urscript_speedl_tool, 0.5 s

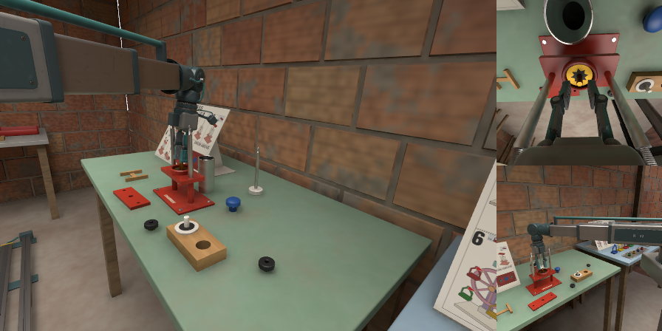R -194 213 731, -11 99 -9, 65 0 -76, 30. Base. Camera 353, 2 30 95, 100 -5 0

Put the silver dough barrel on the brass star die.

speedl(in_tool([0.144, -0.017, -0.082, -0.02, 0.21, -0.29]), a=5)
rq_move(176)
set_base([0.000, 0.000, 0.000])
